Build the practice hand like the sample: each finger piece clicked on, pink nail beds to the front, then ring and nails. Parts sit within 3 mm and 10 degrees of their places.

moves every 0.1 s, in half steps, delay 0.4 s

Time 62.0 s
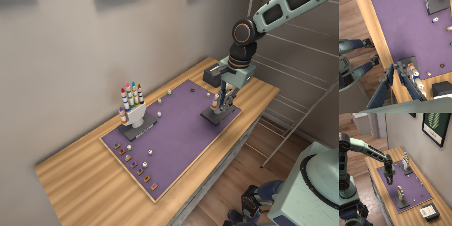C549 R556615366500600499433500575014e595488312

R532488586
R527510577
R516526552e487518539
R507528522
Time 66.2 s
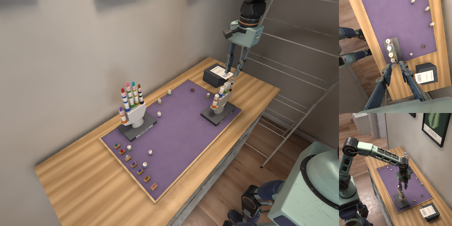C549 R566600400500600500433501575028e595493327

R411552485
R409554486
R412552487
R411554485
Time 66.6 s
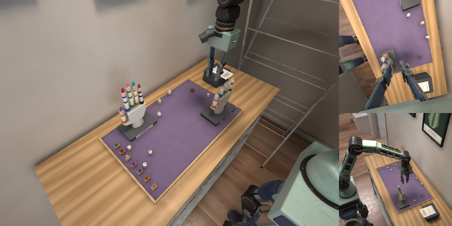C549 R546605397501600499434501575028e587496329

R411554485
R411554485
R413554486
R413558486
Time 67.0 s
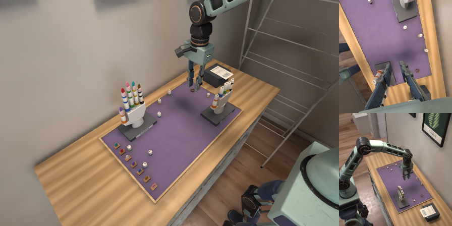C549 R526616394501600499434501575028e576503335

R414560487
R420562489
R432562488
R458552493
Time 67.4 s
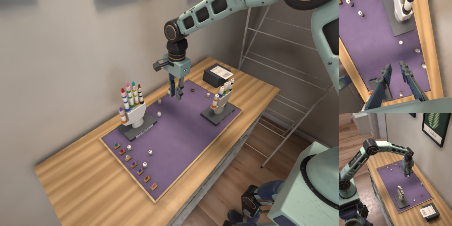C549 R507628391501600499433501575028e563513339

R482538497
R497518502
R500506500501500502500
hold
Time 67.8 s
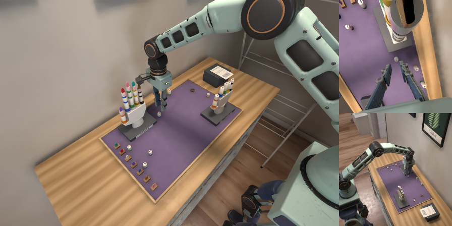C549 R491642389501600499433501575028e551527342

hold
hold
hold
R500516500
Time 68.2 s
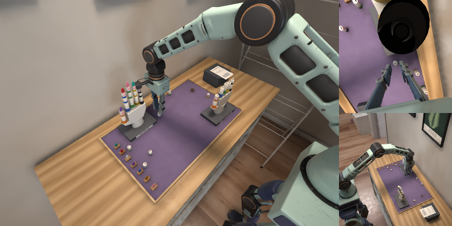C549 R489646389501600500433500575028e549531342

R500532500
R500538500
R500532500
R500522500
R500512500
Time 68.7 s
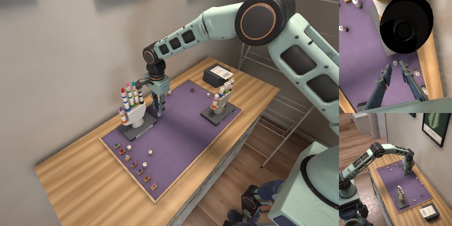C549 R489647389500600500433500575028e549531343

hold
hold
R500500500500500500472
hold
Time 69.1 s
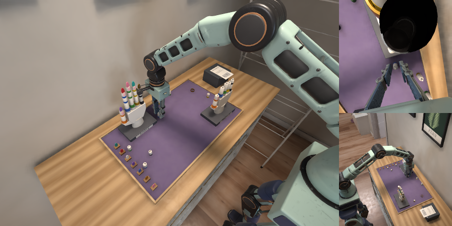C549 R489654389501600500433500575028e547535344

hold
hold
hold
hold
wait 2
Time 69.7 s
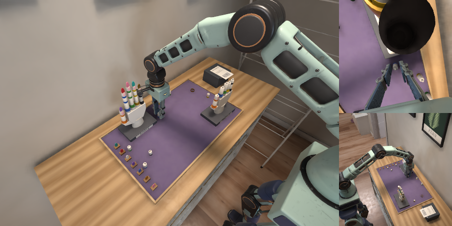C549 R489654389501600500433500575028e547536344

R503496501
R510484501
R522466501
R548448501
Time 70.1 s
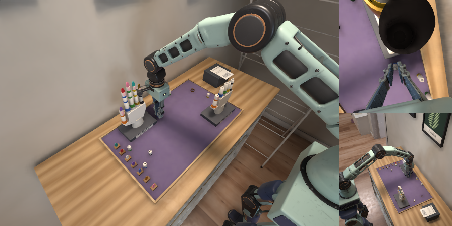C549 R489654389501600500433500575015e547536344

R574434501500500500500e548424482
R585430501
R585432501
R588434502
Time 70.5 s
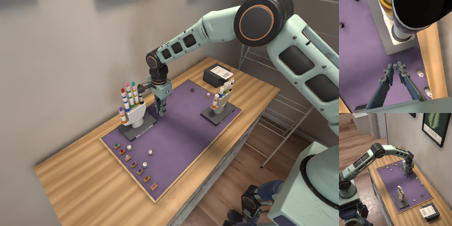C549 R493649389500600500433500575015e549532343

R589434503
R591434502
R588434502
R588434502
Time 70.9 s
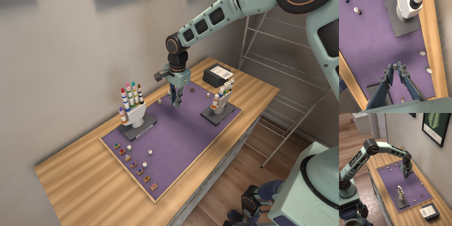C549 R511634389499600501433499575015e562515339

R588434502
R588436502
R586436503
R581442501
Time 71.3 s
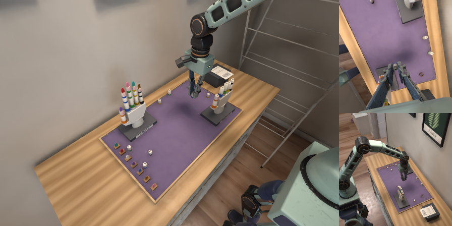C549 R531620389499600501433499575015e576502333

R569454502
R546482502
R522508501
R506512501
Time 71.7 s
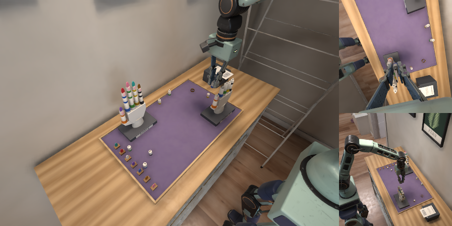C549 R550605389500600500434499575015e589493324

hold
hold
R498508501
R498516501
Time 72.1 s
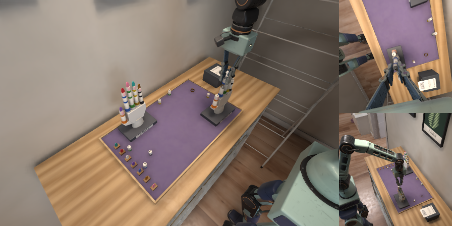C549 R559603389500600500434500575015e594491320

R500520500
R500520500
R500520500
R500520500
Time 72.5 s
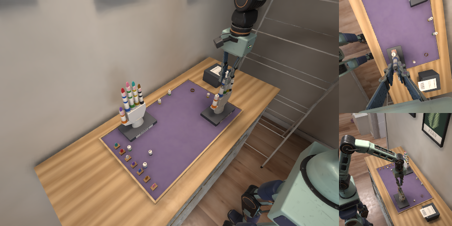C549 R558604389500600500434500575015e593491321

R500518500
R500524500
R500526500
R500528500
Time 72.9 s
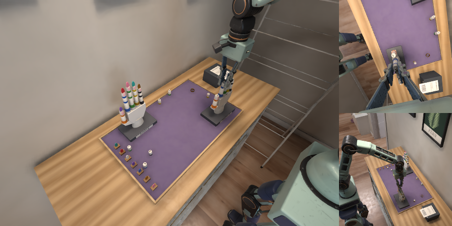C549 R559608389500600500434500575015e593492323

hold
hold
R500518500
R500508500
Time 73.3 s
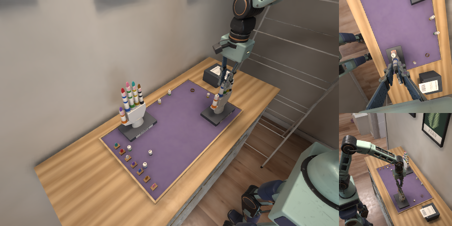C549 R559608389500600501434499575015e592492323

R500500500
R500494500
hold
hold
R500494500499500498513
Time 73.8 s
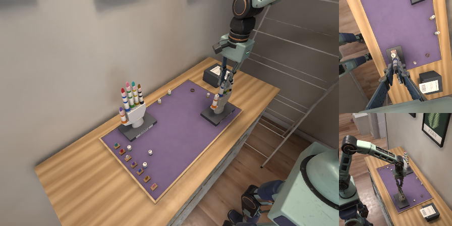C549 R559608389500600500434500575015e593492323

hold
R500494500500500500500
R500500500
R500498500
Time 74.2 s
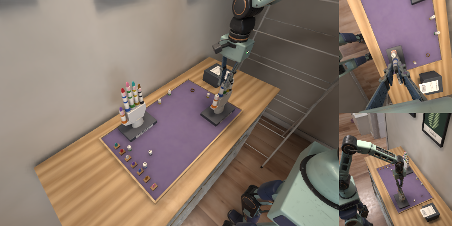C549 R559608389500600500434500575015e593492323

R500480500
R497460499
R491448501
R478448507
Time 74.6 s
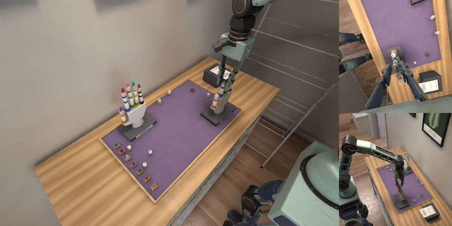C549 R559607389501600500434500575028e593492323

R450478517
R423514524
R411544527
R409556528
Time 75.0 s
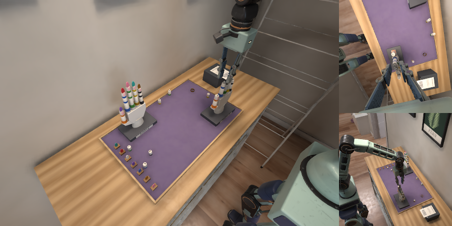C549 R557598390500600500434500575029e594491320

R409560528
R409562528
R409562528
R411562527
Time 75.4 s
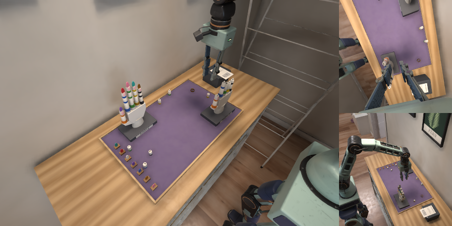C549 R541602395501600499434501575028e587495327

R412564529
R412566529
R414568528
R415570527
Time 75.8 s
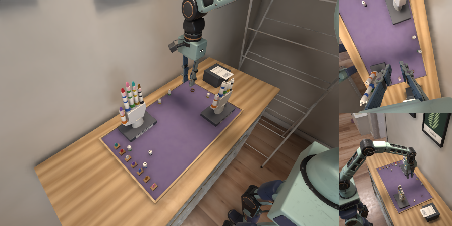C549 R521615401501600499434502575029e573507339

R420572526
R430570524
R456560516
R480544510
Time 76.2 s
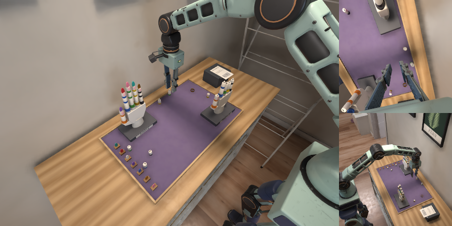C549 R502629407502600499433502575029e559525348

R493522504
hold
R500500500
hold
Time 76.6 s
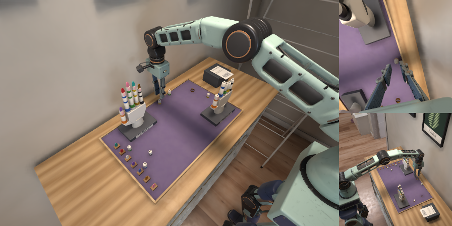C549 R489643411502600499433502575029e549547353

hold
hold
R500516500
R500532500
